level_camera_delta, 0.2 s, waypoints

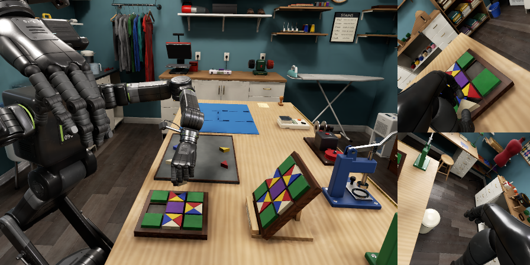R -175 123 336, 0 100 0, 91 0 -42, 96, tips 15 -12 123, 21 106 124, 4 106 125, -13 107 122, -28 104 102. L -58 480 757, -1 100 -3, 22 3 98, 11, tips 17 -28 107, 18 -64 109, 6 -44 69, -10 -41 61, -21 -40 55. Camera 540, 1 36 93, 100 -2 0

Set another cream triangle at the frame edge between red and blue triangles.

R500500500500500500500 L498512484499481500497t500498499i501504498m500500501r500501500l500500500
